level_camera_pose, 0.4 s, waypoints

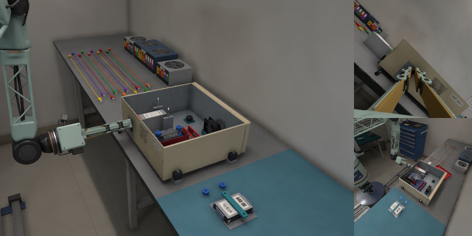R -168 620 955, 87 0 49, 39 -61 -69, 12. Base. Camera 1512, 2 52 85, 100 -5 0
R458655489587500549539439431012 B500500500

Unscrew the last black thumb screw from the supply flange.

R458655489587500549513404477007
